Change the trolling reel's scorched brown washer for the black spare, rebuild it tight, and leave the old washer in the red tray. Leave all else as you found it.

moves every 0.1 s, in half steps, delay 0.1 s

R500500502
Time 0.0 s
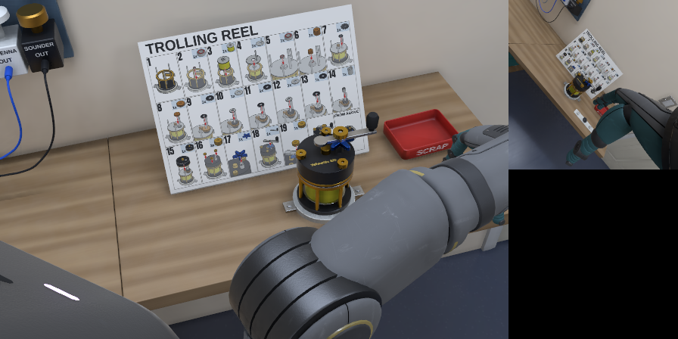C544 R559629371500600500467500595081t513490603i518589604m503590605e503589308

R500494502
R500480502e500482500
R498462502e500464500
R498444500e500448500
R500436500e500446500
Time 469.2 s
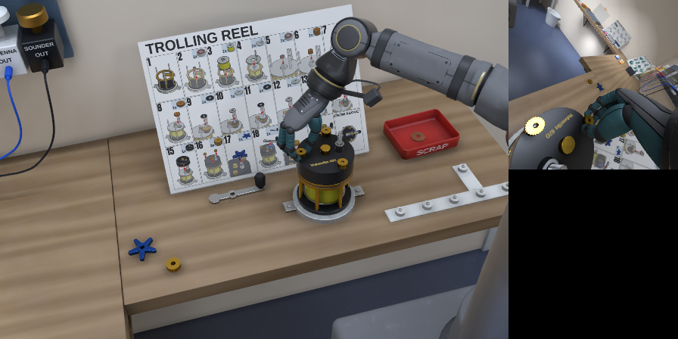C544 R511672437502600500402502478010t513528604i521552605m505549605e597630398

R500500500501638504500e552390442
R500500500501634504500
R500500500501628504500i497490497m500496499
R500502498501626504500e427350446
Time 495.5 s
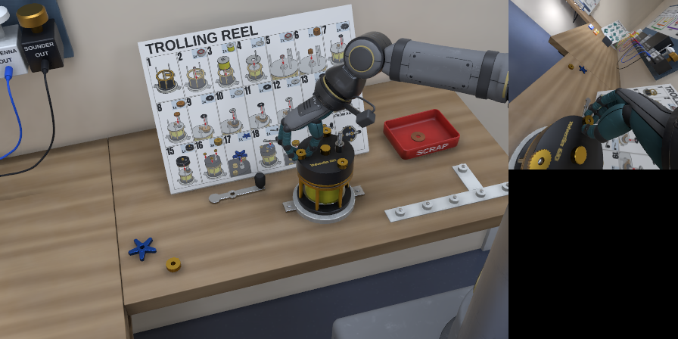C544 R511673437502600500402502520010t512528604i521552605m505550604e602615392

R498500498499624504500
R498500498498618502500e374334416
R498500500500612502500
R498498502500614502500e367414437
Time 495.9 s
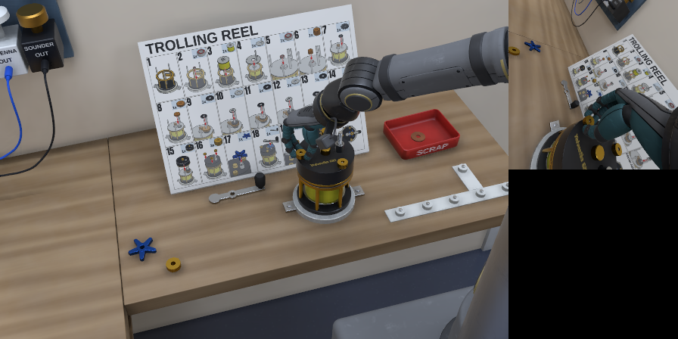C544 R511673436501600499438502579010t510529604i521551605m505551604e585587378

R499498504502620502500
R499498504502628500500
R499496504502632500500t505514496i498493498e425516527
R503498506502634500500
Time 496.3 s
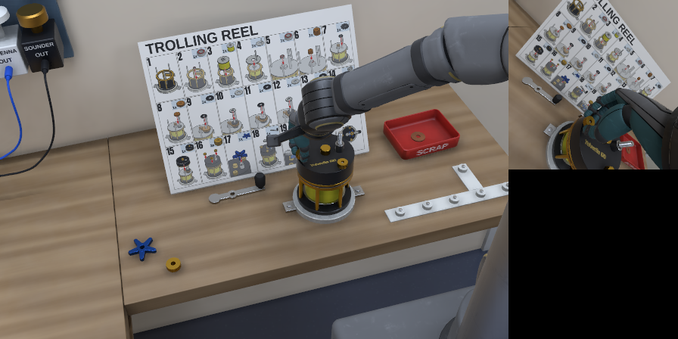C544 R511673436500600499504501600010t510528604i521550605m504551605e568583375

R501498504502634500500
R500498502500636498500
R500498502500636498500t505516494i499495498m501497499e426568558
R502500502498634498500
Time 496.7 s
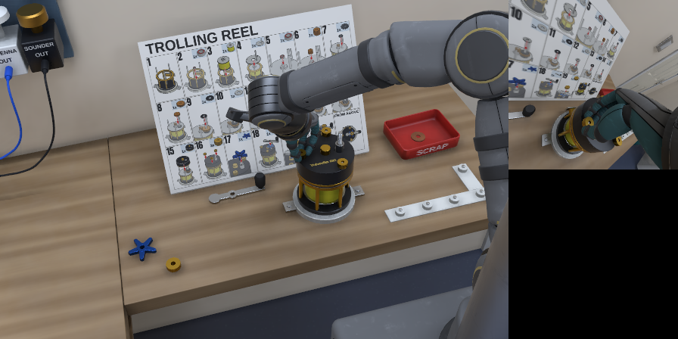C544 R511673437499600500566501575011t510527605i520550605m505550604e560588382

R502500502498634498500
R502500502498614498500
R502500502498576498500
R502500502498516498500t503509498i499497499m500497499e493516509
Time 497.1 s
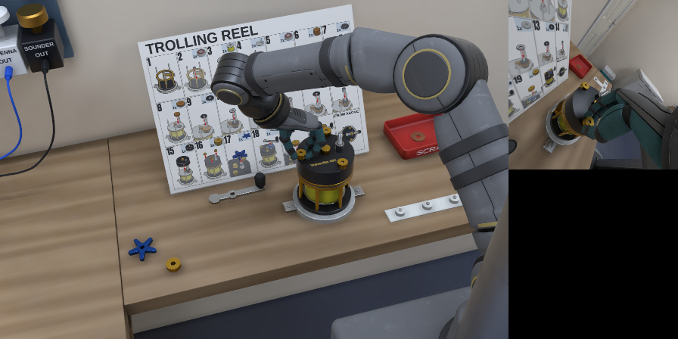C544 R511673437499600501599501512011t510528604i520550605m506551605e549600389

R502498502498448498500t500501500i500499500m500499500
R502498502498396498500t500499500i500501500m500501500
R502498502500368500500t500498500e562428458
R502500500500358500500t501499500i500503500m500502500
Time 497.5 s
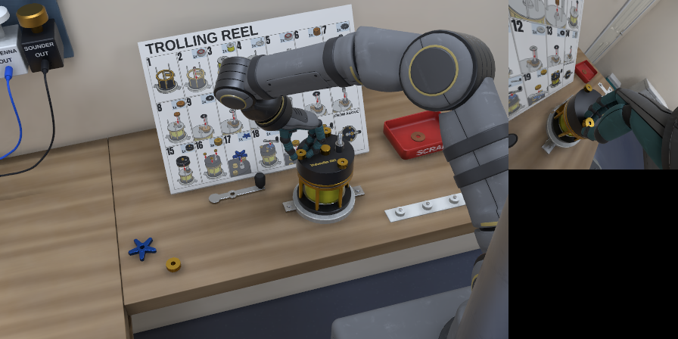C544 R511673437499600500587500549015t510524605i520551605m505552605e553595387

R502500498500358500500t500499500i500503500m500503500
R501500496500356498500t500498499i500503500m500504500e578440444
R501500496498358498500i500502500
R502500498498358498500
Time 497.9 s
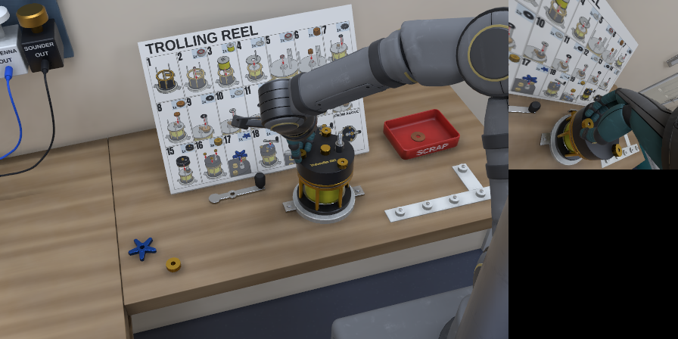C544 R511673437500600500523500597021t511522604i520554605m506555605e566584378

R502502498498360500500i500501500e579484472
R502502498498364500500t501500500i500501500e602518507
R500502500498370502500
R499500504501376504500i500501501
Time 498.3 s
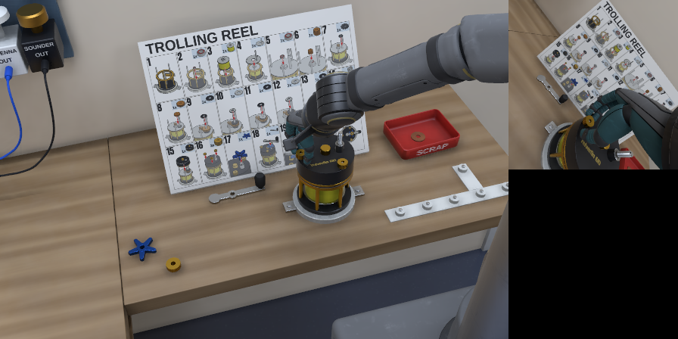C544 R511673436502600499455502589021t511522604i520555605m505555604e575582374

R499498506501376506500t501500501i500501500m500502501
R501496508501374506500t500500501
R503496506499368504500m500503501e567696581
R503498504498362502500m500501500
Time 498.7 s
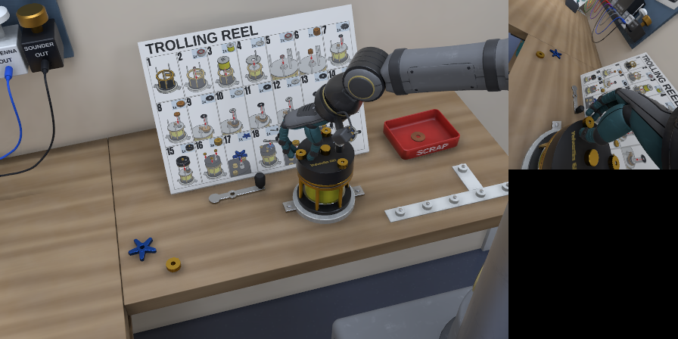C544 R511673437501600501407501537022t512522605i520556605m505556605e599604387

R500500500498358502500
R500502498496356503500t500502500m500499500
R500500498496356501500t500506500i500497501m500495500e383556554
R500500498496358501500
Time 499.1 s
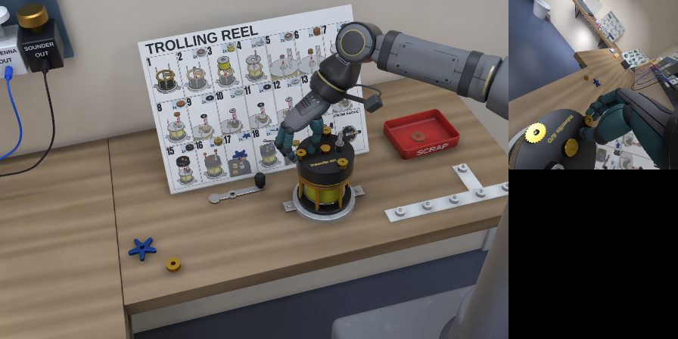C544 R511673437500600501414501449020t512524605i520556605m505556605e591629401

R500500498496390501500t500506500i500496500m500495500
R499500496496434501500t500503500i500498500m500499500
R502500498t500505498i499496499m500498499
Rt501511496i499494498m500496498
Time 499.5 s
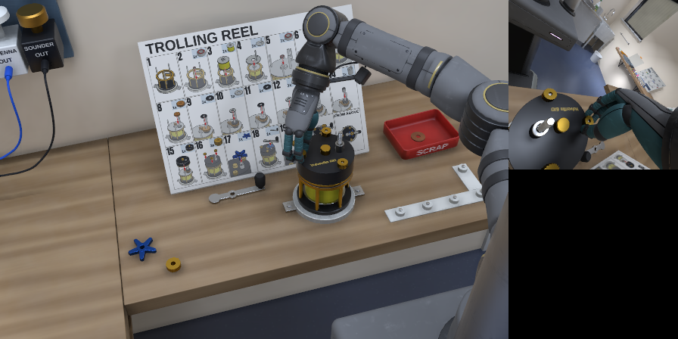C544 R511673437499600500448499414013t513527605i520553606m505553605e576631405

Rt501515494i499492497m500494497
Rt501511496i499495498m500496498
R500498498500514500500t501509497
R500498500500552500500i499496499e555500492
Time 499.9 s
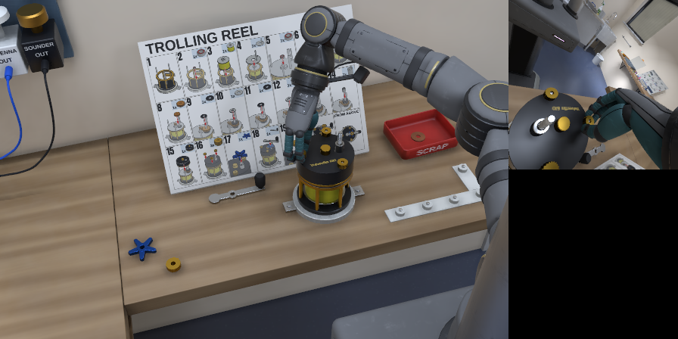C544 R511673437500600499449499414011t513528604i520552605m505552605e576631405

R500498500502594500500t501510497
R502498500500622500500e624484463
R502498500500632500500t501511497
R500498500498634502500t501512496i499494498m500496498e601444444
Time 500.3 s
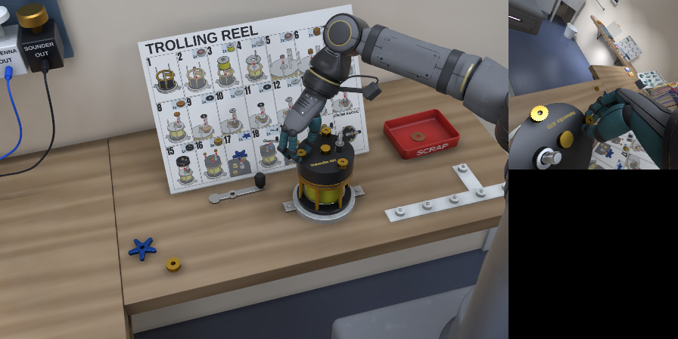C544 R511673437501600500409501460011t513528604i520552605m505552604e593628400

R500498500500636502500t501514495i499493498m500495498
R500498500501634504500e535376434
R498498500501632504500
R498500500499624504500
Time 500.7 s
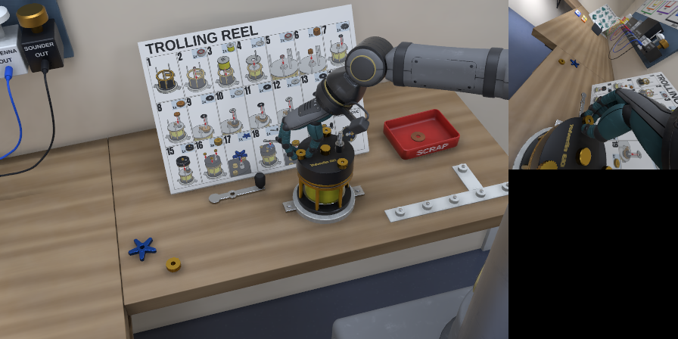C544 R512673437502600500404501527011t513529604i520552605m506551604e602616392

R498500500498616502500e380330417
R498500500498610502500e361364420
R498500502500610502500
R501498504502616502500t505514496m499494498e389450458
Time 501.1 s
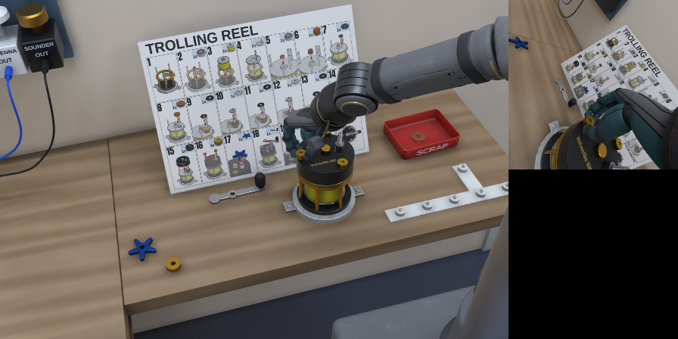C544 R511673436501600499448502586010t510529604i520551605m506552604e580585376

R501498504502624502500
R501498506502630500500
R501498506502634500500t506514495
R501498504502636498500e427546555
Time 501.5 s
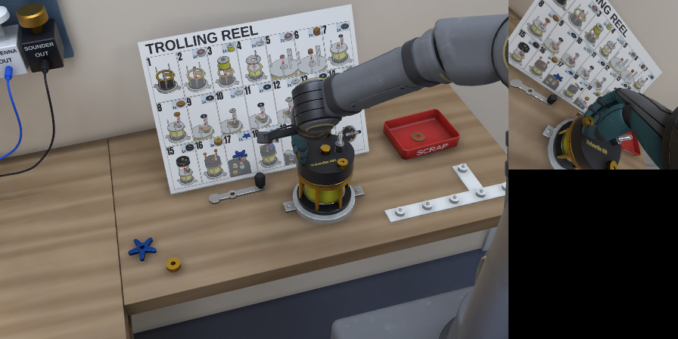C544 R511673437499600499518501598011t512527604i520551605m505550604e566584377

R500498502500636498500
R500500502500636498500m500497499
R500500502500636498500
R502500502500636498500e433578551
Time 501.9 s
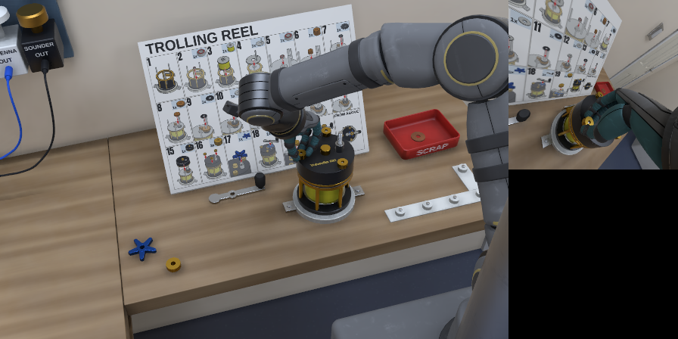C544 R511673437499600500583501556011t513527604i520550605m505551605e554593386

R502500502498622498500
R502500502498584498500
R502500500498532498500t502510497i499497499m500497499
R504500499498468500500t501502500i500499500m500499500
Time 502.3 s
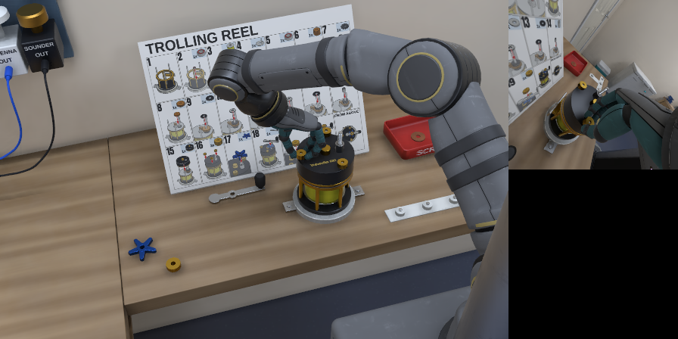C544 R511673437500600501600500505011t512528604i520550605m505552605e547603391

R504500499498420500500t500499500i500501500m500501500e537454478
R504500499498390500500t500498500i500501500
R502500500500380500500t500498500i500502500m500502500
R502500500500376500500i500503500m500503500e566436456
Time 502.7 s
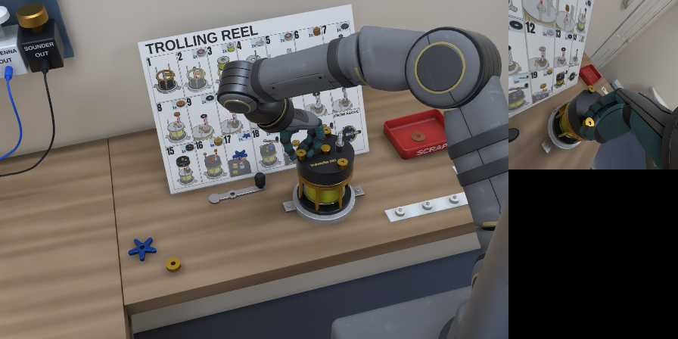C544 R511673437500600500588500547015t513524605i520551605m505552605e552597388

R502500498500376500500t500498500i500504500m500503500
R502500498498376500500t500498499
R500500498498376500500
R500500498498376500500e566466456
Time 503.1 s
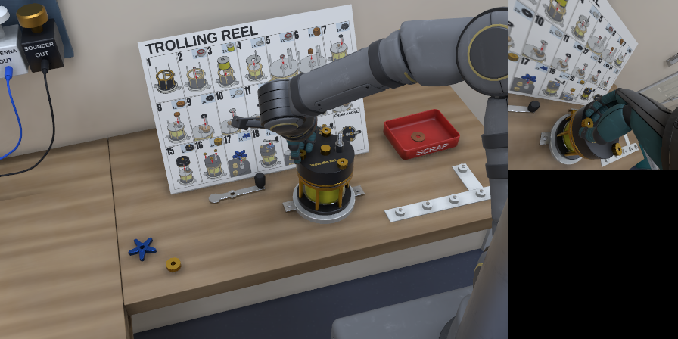C544 R511673437500600500535500593021t513522604i520555605m505555605e562586380

R500500498500376500500m500501500
R502500498498376500500e577498488
R500502498498376502500t500503500i500497500m500496500
R500502502498378502500t500509500i500496500e638578558
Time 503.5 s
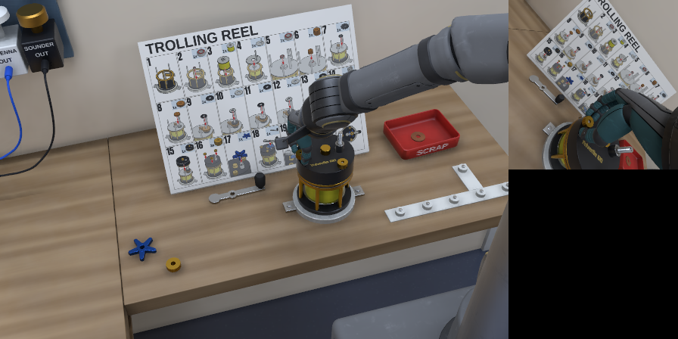C544 R511673436502600499457502590020t513522604i520555605m505555605e577583375

R501498506501390504500
R501496506501424506500t499503501i500496501m501503501
Rt499498500i500499500m501500500
Rt499504499i499497499m500497499
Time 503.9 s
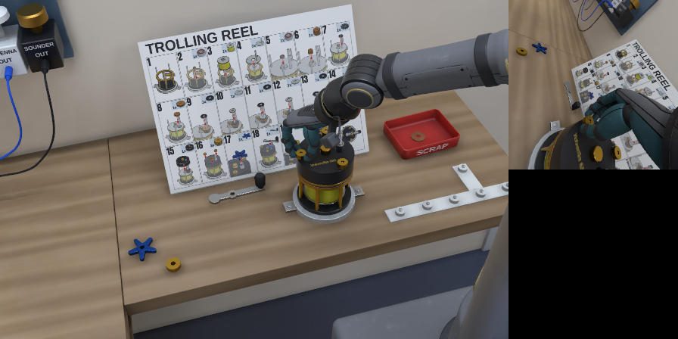C544 R511673437500600500419500559015t514526605i520552606m505554605e595597384

Rt500511496i499495498m500494498
Rt500509497i499497498
Rm500497499
R500500502500524500500t500512496i499495498m500496498
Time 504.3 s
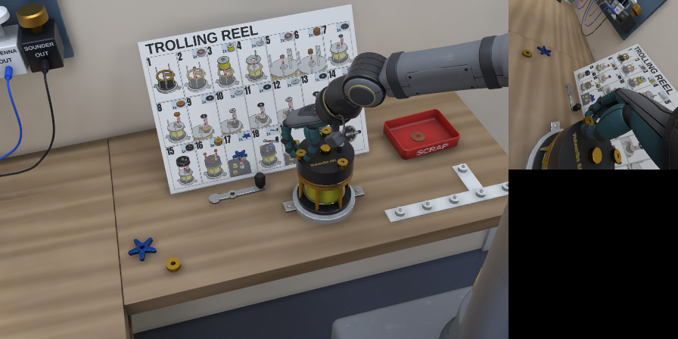C544 R511673437500600500418500558012t514527604i520552605m506551605e596598384

R500502502500558498500m499495498
R500502500500588498500t500515495i499494498m499494498e372392432
R500500502500604500500t501512496i499495499m499495498
R501498504500612502500t504514495i499494498m500494497
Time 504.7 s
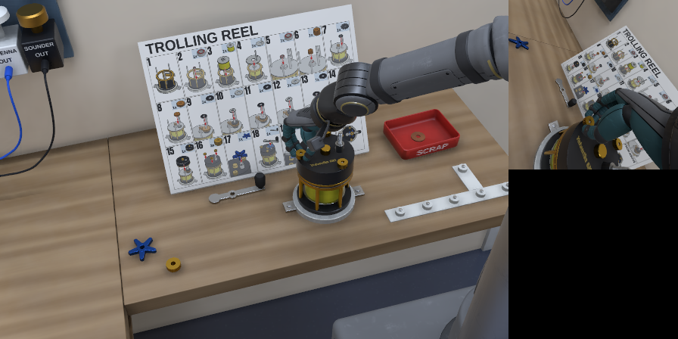C544 R511673436501600499447501585011t510528603i520551605m505551604e580584376

R501498504502620502500t506516494i499493498m500493497e413484487
R501498504502626500500t506517494
R503498504502628500500t507517494m500492497
R503498504502630500500
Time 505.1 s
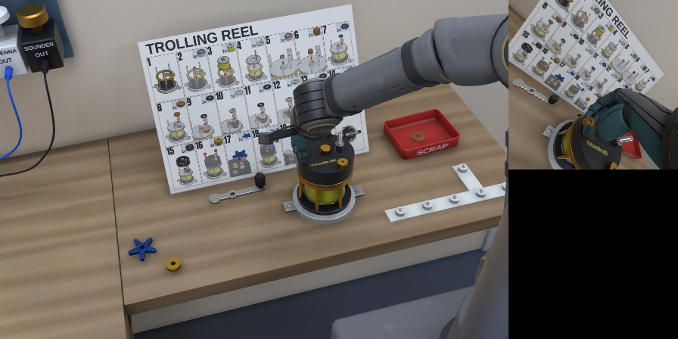C544 R511673436499600499515501599010t510528604i520550604m505551604e566583376

R503498504500630498500t507518493
R502498502500630498500e432562559
R502500502500630498500
R502500502500630498500t509519493
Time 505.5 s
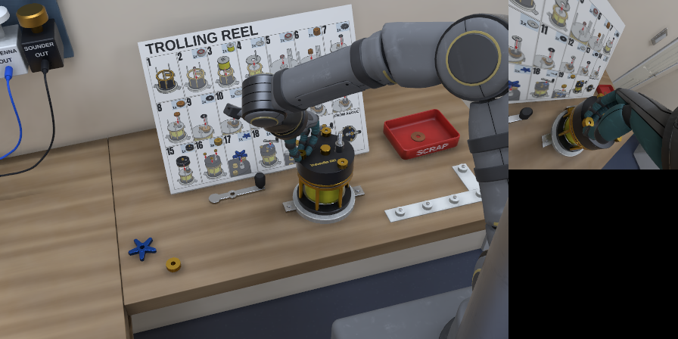C544 R511673437499600500579501562010t509528604i520549604m506551605e555592385

R504500501498628498500
R504500499498600498500
R504500497498558498500
Ri499496499m499488495
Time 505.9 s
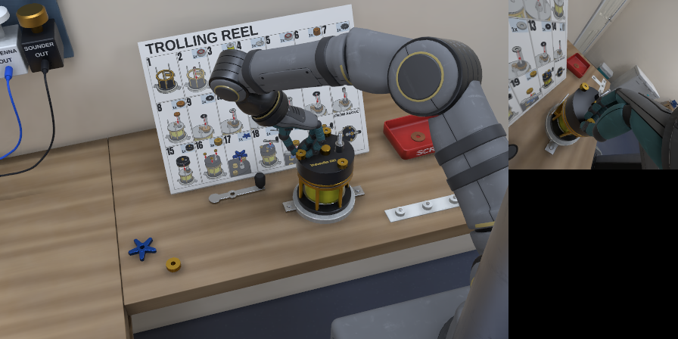C544 R511673438500600501600500506004t519533602i519546603m506552605e547602390

R503500491498506500500t497512495i499496499m499487494
R501500492t495510496i499495498m499490496
Rm499490496
R502498498500500500500i500495498
hold
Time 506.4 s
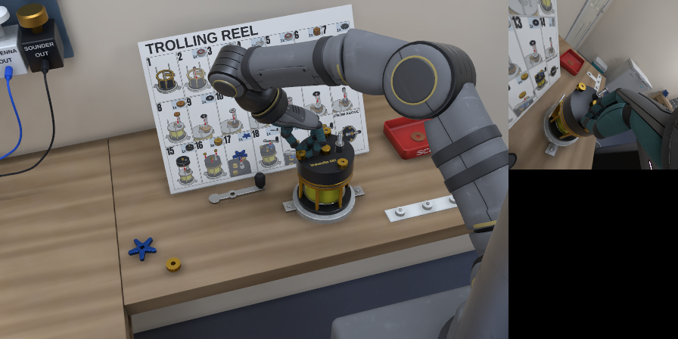C544 R511673438500600501600500503000t520536602i519545603m506551605e546603390

Rm499490496
Rt496511496m499490496
hold
R500498498500500500500i499495499
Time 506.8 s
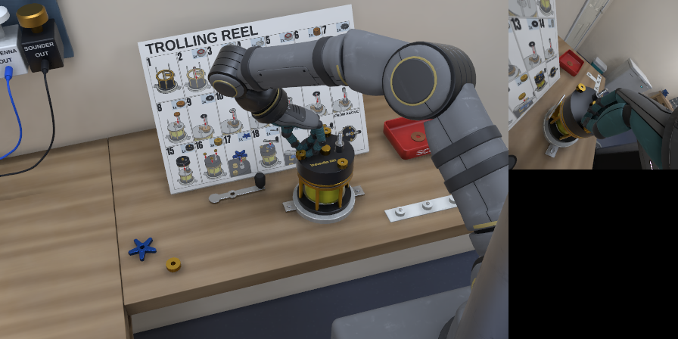C544 R512673438501600502600499502000t520537602i520546604m505549605e546603390

Rt495511495i498494498
R498500498m499491496
Rt496509495
hold
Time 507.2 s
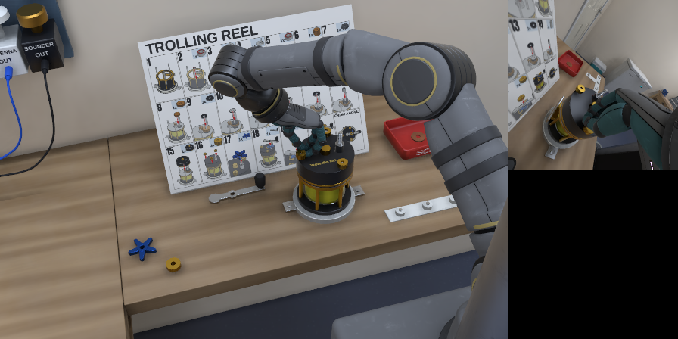C544 R512673439501600502600499502000t518539601i519547604m505548605e546603390

Rt496505496i500495498m500493496
Rt495495500i501503500m501500498
Rt494484503i501510501m501507500
Rt494481504i501512502m501509501
Rt493479504i500509501m500509501
R497502494t492480503
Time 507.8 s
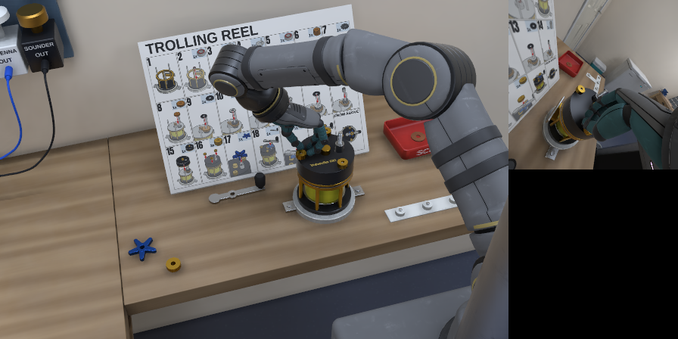C544 R512672439501600502600499502015t517528603i520556606m505555605e546603390

Rt495490501m500502500
Rt500499500
R502490498496498503500t502504500
R499474494t502506500i500499500
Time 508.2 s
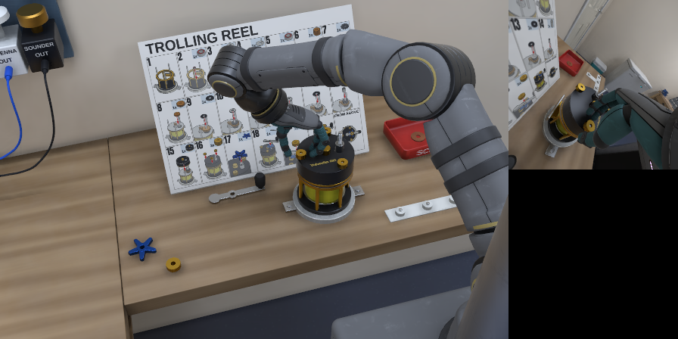C544 R512673438501600502600499502030t511516604i520559606m505558605e546603390

R499452492
R499432494
R506430499498486500500
R512444502498464500500
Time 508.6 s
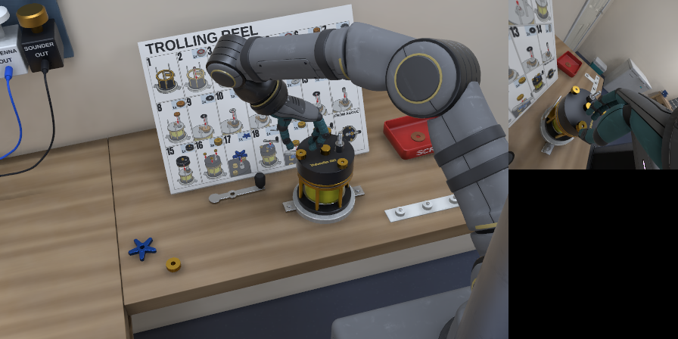C544 R511664437500600500600500503025t512521604i520558606m505558605e547599388

R523464505498440500500
R529480508500420500500e557440461
R533488507500408500500e568436451
R536492509502402500500
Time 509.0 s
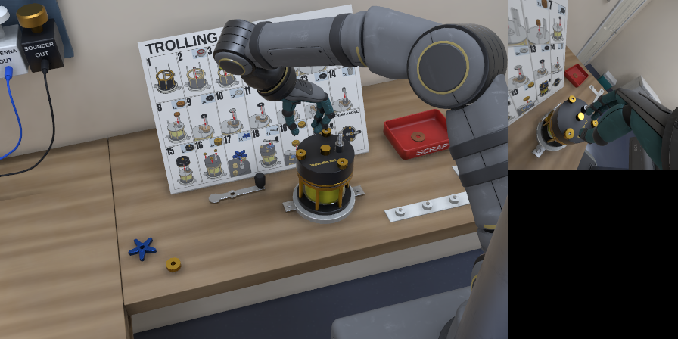C544 R515658438499600500593501537024t513521604i520558606m505558605e555589382

R534494509502400500500
R536494509500400500500
R535494507500400500500
R535494507500402500500
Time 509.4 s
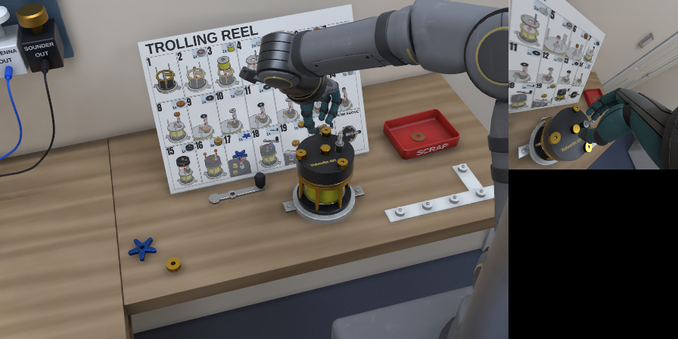C544 R520658439500600500557500582024t513521604i520558606m505558605e565579369

R533494507500402500500
R534496509500402500500e526478433
R530496510500414502500
R524496509500432502500
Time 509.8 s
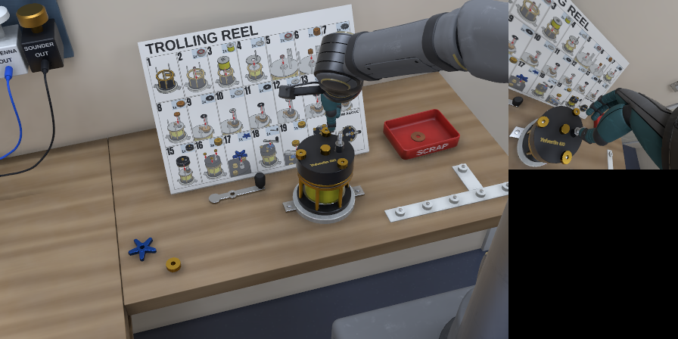C544 R525657440500600499510501600024t513521604i520558606m505558605e569575359

R515494508502456502500
hold
hold
hold
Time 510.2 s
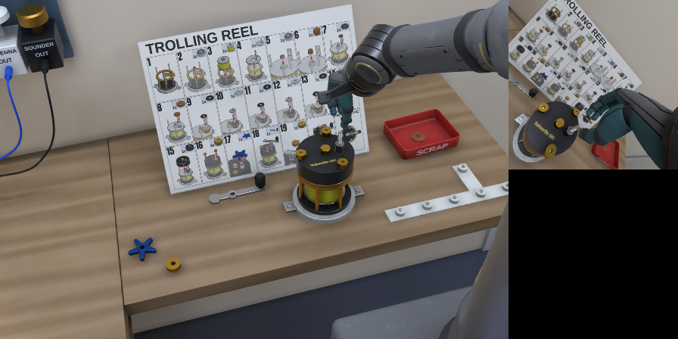C544 R529656441500600500478500598024t513521604i520558606m505558605e572574355

hold
hold
Rt500496501i500505501m499496498
Rt500486502i498516502m499486487
Rt500475500i496526500m499480473
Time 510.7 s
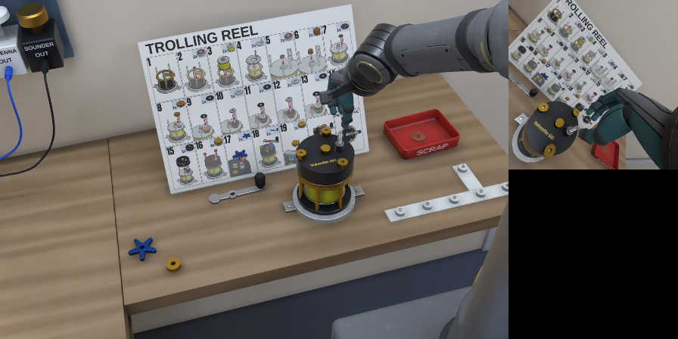C544 R528656441500600500478500597028t512517605i520563607m505553602e572574355

Rt501473498i496526497m500483465
Rt500480497i494517496m501492471
Rm501498486
Rm501499495
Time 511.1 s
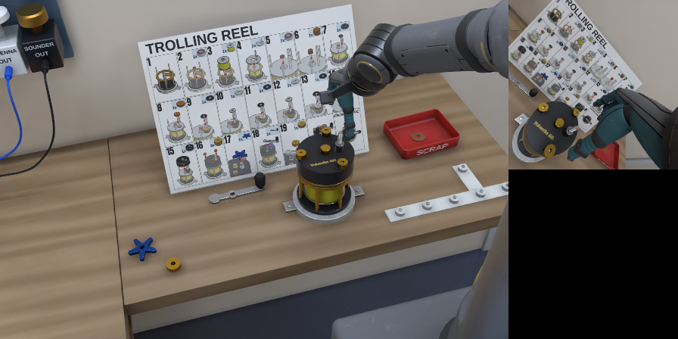C544 R528656441500600500478500597059t513491604i514588604m505536566e572574355

Rm500500497
hold
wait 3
R483502496500498500500t500503501i500497501
R462502490t500508501i500491501
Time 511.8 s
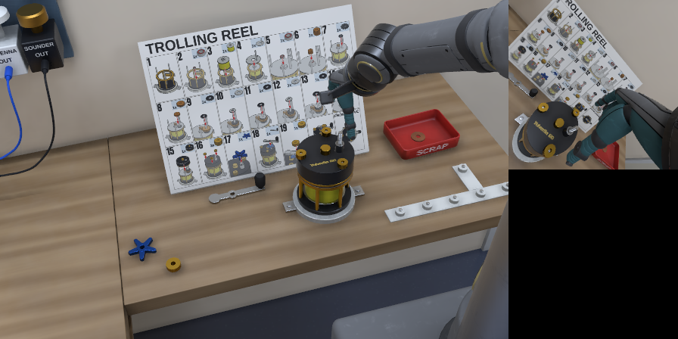C544 R528656441500600500478500597061t512490603i513589604m505536563e572574355

R426504477500496500500t500511501i500489501
R398506469500494500500t500512500i500488500
R377508462498494500500t500511500i500488500
R371510461500494500500t500511500i500493500
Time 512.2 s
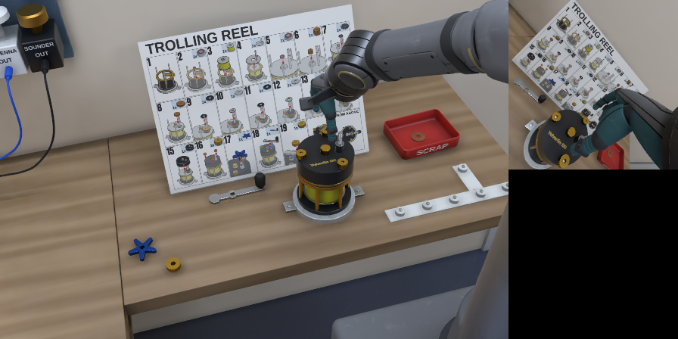C544 R516657437500600500475500597042t512502605i513576605m505536563e569575359

R369518461500494500500t500507500i500494500
R371528461500492502500t500505500i500496500e458532569
R377544462500492502500t500503500i500494500m500500499e448540573
R381558463500492502500t501500500i500498500e438548570
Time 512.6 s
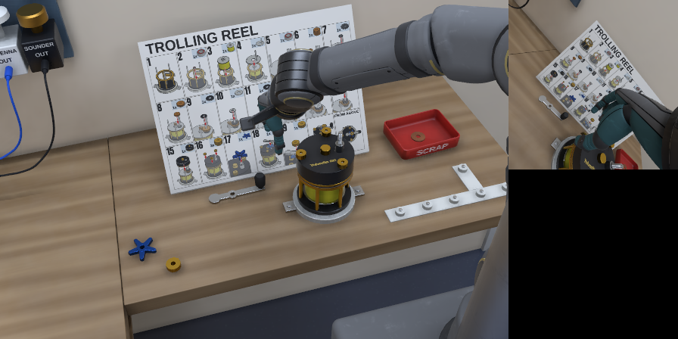C544 R496660431500600500472500596030t512510605i513569605m505536563e565579367

R385566465500494500500t500502500i500496500e426554562
R385570465500494500500t500501500i500501500e419560555
R387570464500492502500t500501500e414566545
R387570464500492502500e412570533
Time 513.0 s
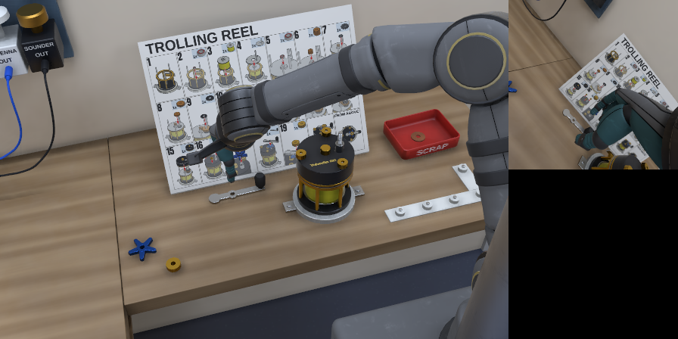C544 R474672425501600499468501595027t513512605i513565605m505536562e550590381

R387570464500492502500m500500501e409576524
R387570464502492502500e407582512
R390570466502494502500
R394568467500494502500
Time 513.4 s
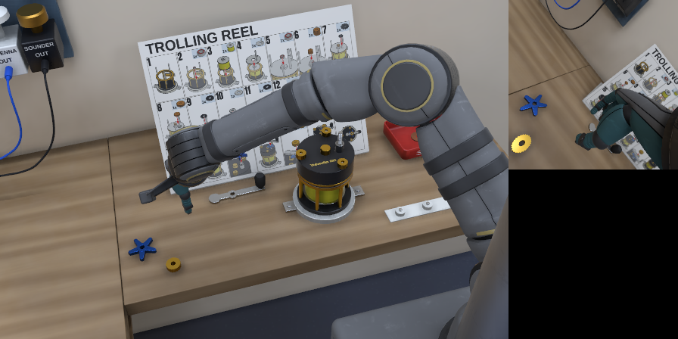C544 R454684418500600500464501593027t513512605i513567605m505536563e534604384

R411556473500494502500
R434540480
R464520489
R485508496
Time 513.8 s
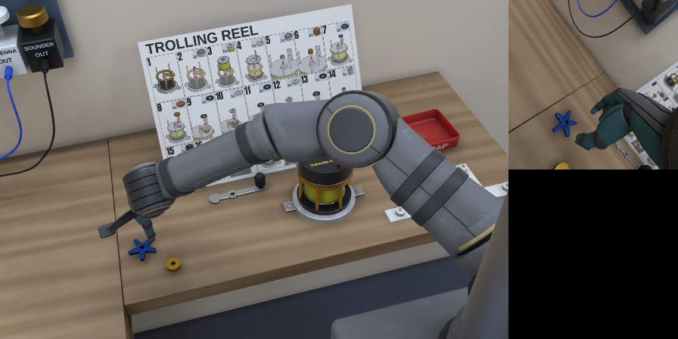C544 R440693414500600500461500592027t513512605i513567605m505536563e523615381

hold
hold
hold
hold
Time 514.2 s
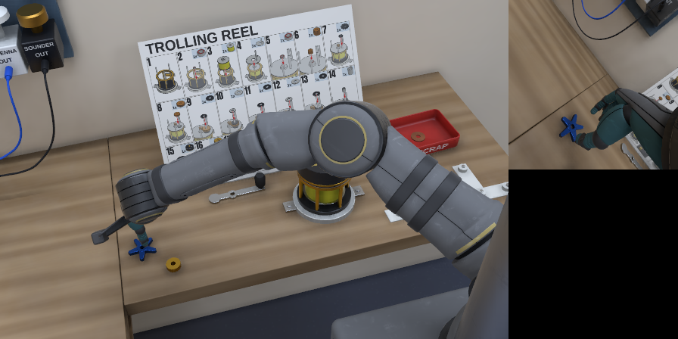C544 R438694414500600500461500592027t513512605i513567605m505536563e523615381

hold
R502496502
hold
hold
R502498502
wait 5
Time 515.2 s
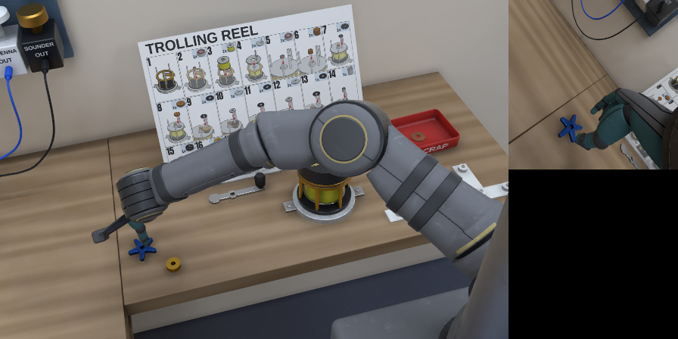C544 R438693414500600500461500592027t513512605i513567605m505536563e523615381

R502512502
R502526502500502500500
R502544502
R502554502
R502550500500502500500
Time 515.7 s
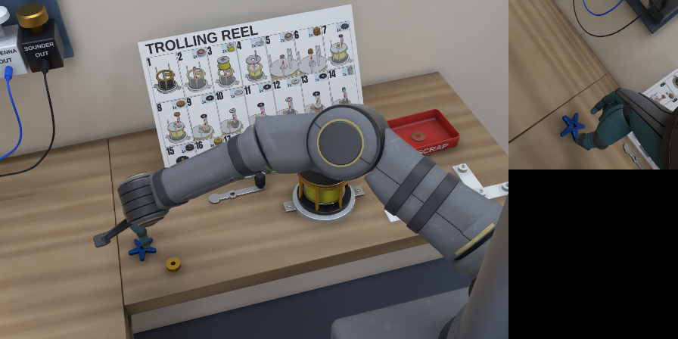C544 R439697414500600500462500592027t513512605i513567605m505536563e522617381

R500538500
hold
hold
R502502500
